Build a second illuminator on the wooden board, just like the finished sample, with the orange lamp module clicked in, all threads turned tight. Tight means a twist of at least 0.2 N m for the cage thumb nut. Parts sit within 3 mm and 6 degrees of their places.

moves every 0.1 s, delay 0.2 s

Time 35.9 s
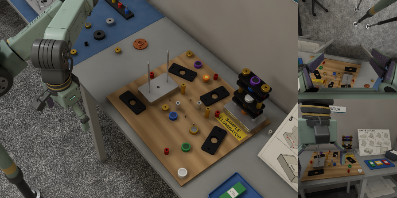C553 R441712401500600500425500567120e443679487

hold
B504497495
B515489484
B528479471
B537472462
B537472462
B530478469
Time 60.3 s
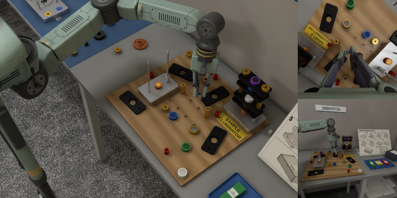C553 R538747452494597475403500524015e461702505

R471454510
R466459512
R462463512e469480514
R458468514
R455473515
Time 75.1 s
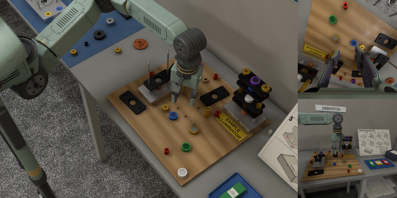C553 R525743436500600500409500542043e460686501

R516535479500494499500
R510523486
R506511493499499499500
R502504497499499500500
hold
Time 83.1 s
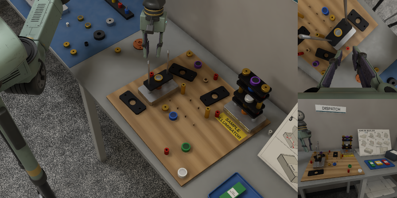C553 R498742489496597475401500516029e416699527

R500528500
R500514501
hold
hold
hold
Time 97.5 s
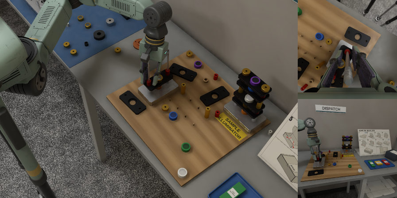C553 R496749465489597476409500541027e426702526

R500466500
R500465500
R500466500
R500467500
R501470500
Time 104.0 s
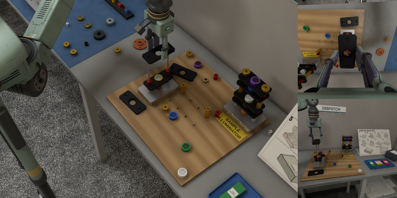C553 R504718469500600500441500581047e432683518

R500511500
R500515500
R500525500
R500535500
R500542500
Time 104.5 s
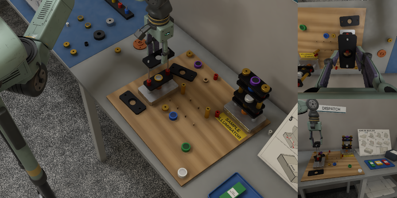C553 R504724469500600500441500580047e432685519

R500541500
R500533500
R500522500
R500512500
R500505501500500500511
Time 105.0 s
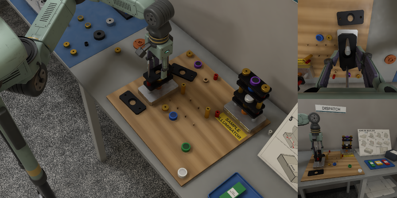C553 R504743469500600500441500581047e432694522

R500501500
R500501500
hold
hold
hold
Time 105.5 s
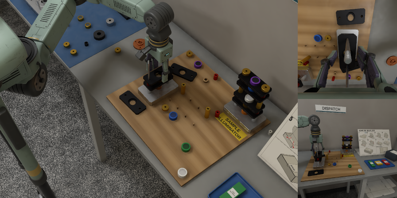C553 R504745469500600500441500581059e432696523

R500491500
R500481500
R500466500
R500455500
R501450498
R501452495500499500500
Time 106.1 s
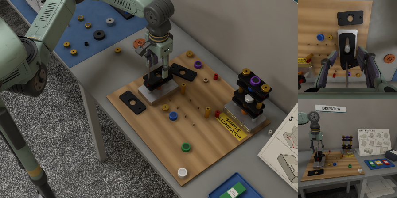C553 R504738469500600500441500581059e432693522

R502462488
R504474480500498500484
R507490468500498501500
R509502458500497501500
R511512453500497500500
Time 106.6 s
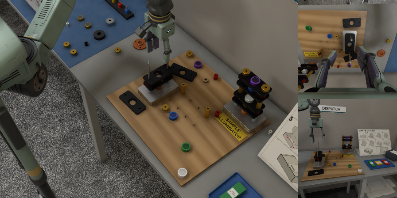C553 R505716465500600500439500580059e435682516

R511519451500496499500e527494480
R510524451500496500500
R510527452500495500500
R510529453500495500500
R510530455499495499500e535520479
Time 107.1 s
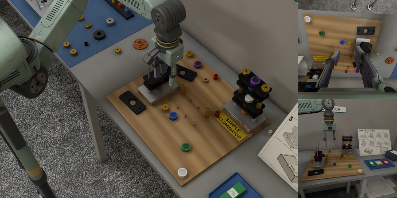C553 R510722442500600501435499576043e449678506

R509530455499495499500e535524478
R509532455499495500500e532519475
R509531456500495500500e528511471
R509531456500495499500
R509532456499496499500
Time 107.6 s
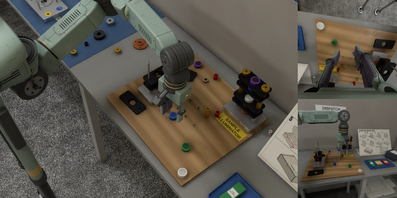C553 R515738418499600501428499570043e467685493

R510532456499497499500
R510531458499497499500
R509530459500497499500
R507523468
R505514478499499500500
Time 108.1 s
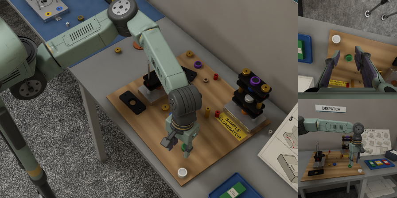C553 R520754395500600500423500564043e480692476

R502506490
hold
R500500500500500499500
hold
R500501500
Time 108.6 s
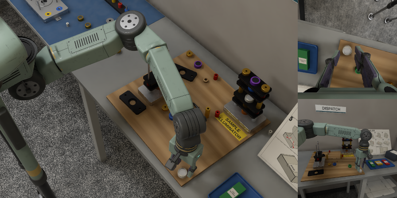C553 R522761386500600500422500563043e484695468

R500504500
R500508500
R500511499
R500511499500500500460
R500507499500500500460
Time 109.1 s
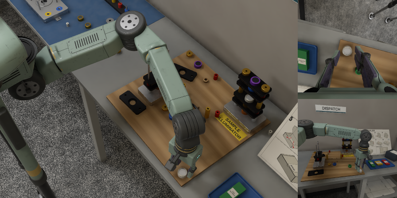C553 R522763386500600500422500563043e484696468

R500503500500500500460
R500501500500500500462
hold
hold
hold
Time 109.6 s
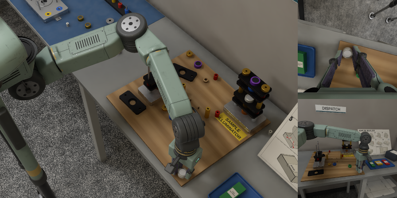C553 R522766385500600500422500563029e485697467

hold
R500495501
R499488505
R497477515
R494469527
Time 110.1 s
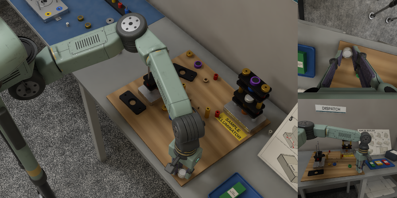C553 R522765385500600500422500563028e485697467

R492464537
R491463543
R491464545
R491465547
R490466548
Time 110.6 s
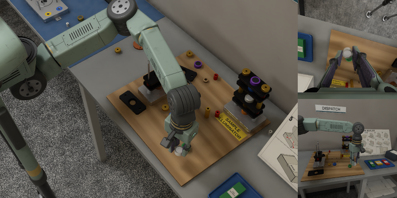C553 R518750400501600500422501563028e477689480

R490467548
R490469548
R490470549
R489471551
R489472552
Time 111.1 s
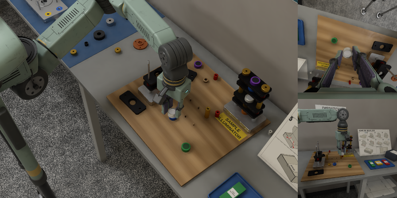C553 R513733424501600500422501563028e462683498

R489474553
R489478553
R489483553
R489487553
R491493543
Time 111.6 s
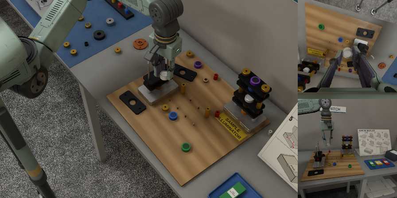C553 R508719450501600500422501563028e444681511

R494498529
R498501514
R500500505
R500500501
hold
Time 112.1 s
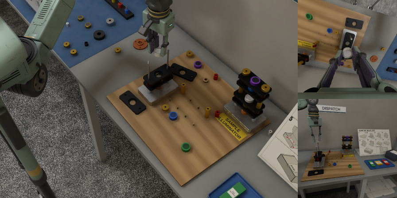C553 R504716469500600500422500563028e433683518

R500501499
R500507499
R500515500
R500528501
R500538500
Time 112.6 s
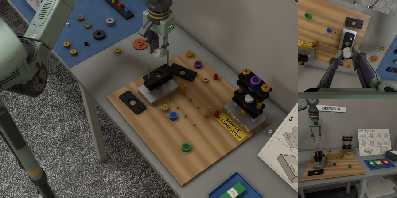C553 R504718469500600500422500563028e433684518

R500543500
R500542500
R500533500
R500524500
R500515500
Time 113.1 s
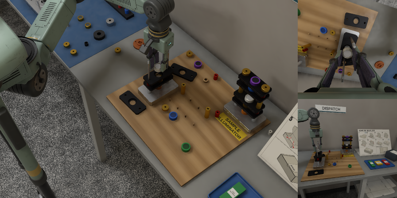C553 R504737469500600500422500563028e432693521

R500509500
R500504500
hold
hold
R500501500500500500513
hold
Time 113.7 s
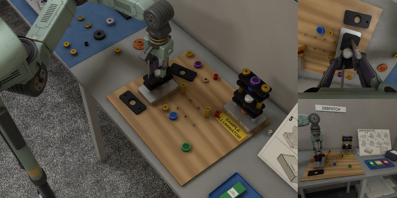C553 R504743469500600500422500563028e432696522

R500500500
hold
hold
hold
hold
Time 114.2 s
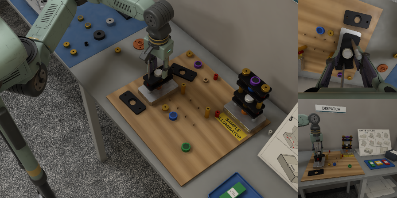C553 R504743469500600500422500563041e432696522

hold
R500492500
R500482500
R501471500
R501464499
R504459497
R508458494500500500488
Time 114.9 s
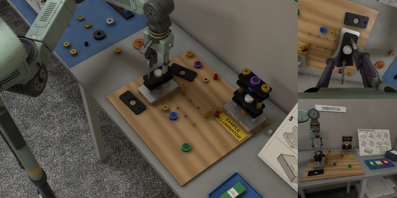C553 R504734469500600500422500563041e432693522

R514465490
R519477486
R526492482
R532506478
R535520476
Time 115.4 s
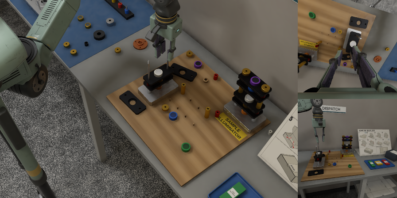C553 R509718466500600500422500563029e438684515

R536529475
R535535476
R533537477
R531539478
R530540479
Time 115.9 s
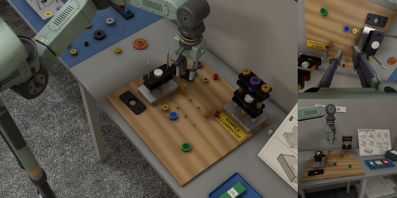C553 R528729453500600500422499563029e455687505

R530541479
R528538481
R522531484
R515521490
R507509496
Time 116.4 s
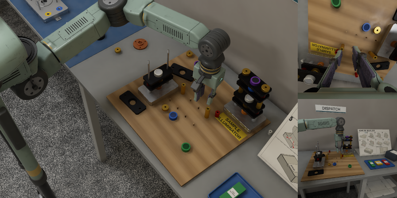C553 R543749442500600500422499562029e469696495

R502503499
hold
hold
R501507500
R501514500
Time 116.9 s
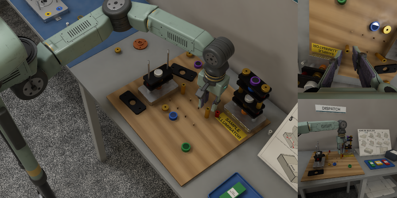C553 R546752440500600500422500562029e472699492

R500518499
R500516500500501500471
R500510500
R500505500
hold
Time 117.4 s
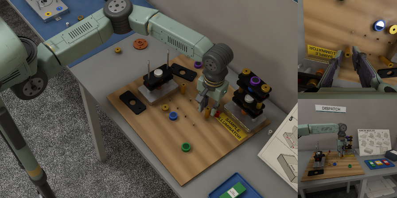C553 R546759440500600500422500563027e473702493

hold
hold
hold
hold
R500491500
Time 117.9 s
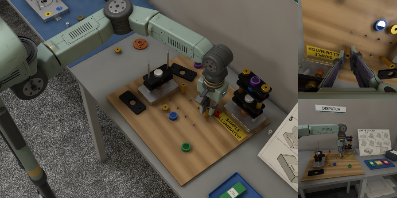C553 R546760440500600500422500563013e473702493

R500480500
R498464502500499500500
R495453505
R491446510500498500500
R486448515
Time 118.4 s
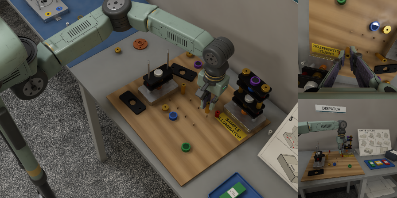C553 R546753440500600500422500563012e472699492

R482451520500498501500
R478454524500497501500
R473459528
R470463531500498500500
R468468534500498500500
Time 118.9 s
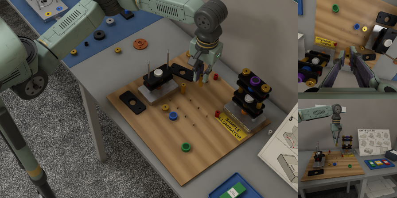C553 R537724450500600500420500559012e464686497

R466474536500497501500
R464482538
R464488539500498501500
R471495531
R481500520
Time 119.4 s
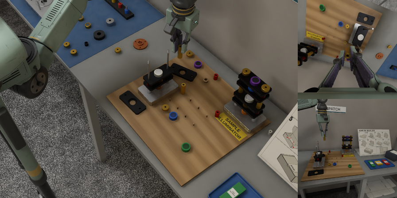C553 R519710468501600500418501557012e447680509

R491502510
hold
hold
hold
R500503500
R500505500
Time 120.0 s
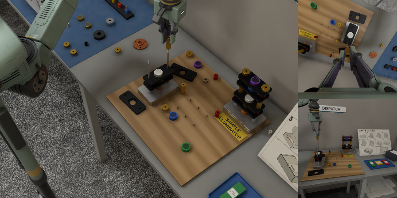C553 R512710475500600500417500556012e437680515

R500508500499500500500
R500509500
R500511500
R500514500
R500523500
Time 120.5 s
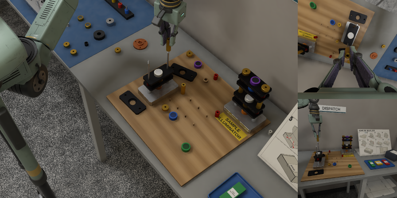C553 R512712475500600499417501556012e437682515

R500533500
R500539500
R500539500
R500529500
R500520500
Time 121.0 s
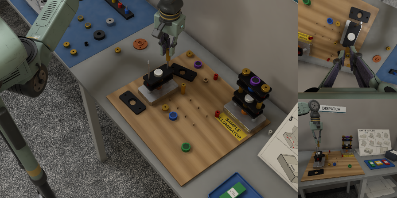C553 R512726475500600499417500556012e436689518

R500511500
R500506500500500500514
hold
hold
hold
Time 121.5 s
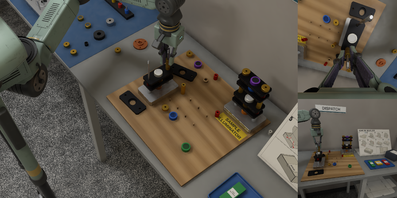C553 R512735475500600499417501556012e436693520

hold
hold
hold
hold
R500491500
R500480500
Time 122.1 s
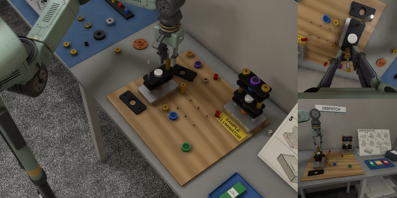C553 R512736475500600499417501556027e436694520

R501465499
R504455498500500500503
R508456495
R511466493
R515485491501500500500
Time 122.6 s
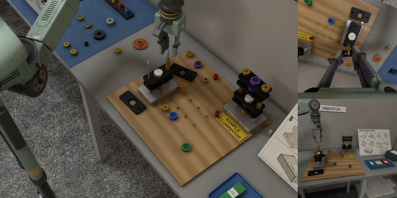C553 R513720475500600499417501556030e437687518

R518503489
R520525488
R520541488
R516551490
R512554493
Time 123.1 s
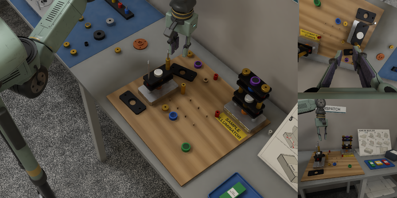C553 R522720469500600500417500556030e445684512

R507556496
R504552498
R501541499
R500528500
R500513500
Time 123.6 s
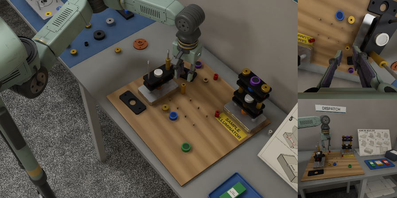C553 R526748467500600500417500556030e450697513

hold
hold
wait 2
R500506500
R500513500
R499517500
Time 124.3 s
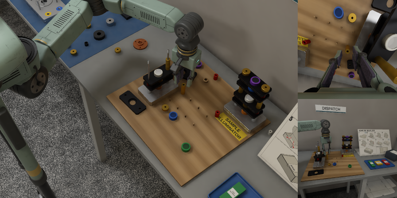C553 R526753467500600500417500556030e450700514

R499515500500500500470
R500510500
R500505500
hold
R500500500
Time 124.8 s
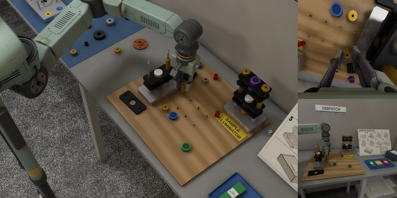C553 R526759467500600500417500556022e450703515

hold
hold
R500491500
R500479500
R500462500
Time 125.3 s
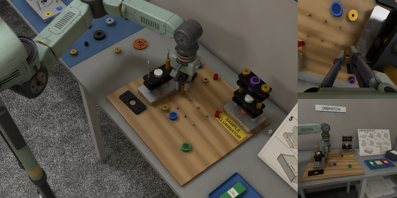C553 R526760467500600500417500556013e450704515

R499451500
R498445499
R494443499
R486445498
R477449498
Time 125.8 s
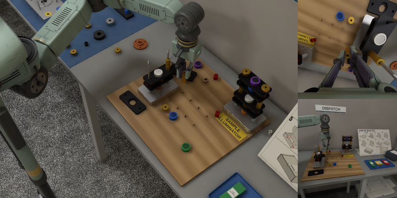C553 R526740467500600500417500556012e449694513

R468455497
R460459496
R454468495
R451477494
R459490495
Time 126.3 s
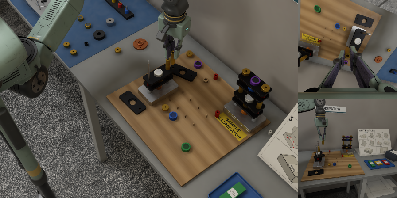C553 R513715465501600500417501556012e441682513

R471499497
R486503499
hold
hold
R500500500
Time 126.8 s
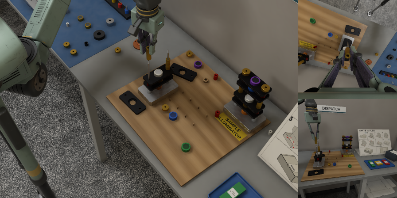C553 R495709463501600500417501556012e430679517

R500500500
R500502500
R500505500500499500500
R500508500
R500509500
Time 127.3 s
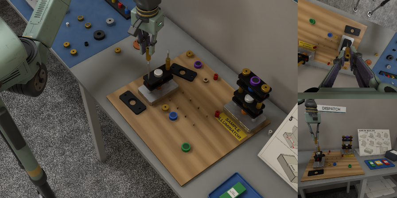C553 R495710463500600500417500556012e430679517

R500511500
R500514500
R500523500
R500532500
R500539500
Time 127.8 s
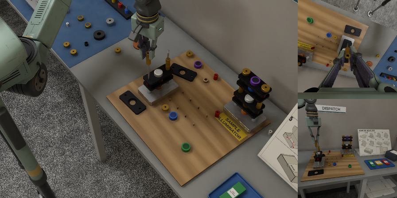C553 R495716463500600500417500555012e430682518

R500538500
R500530500
R500520500
R500511500
R500506500500500500514
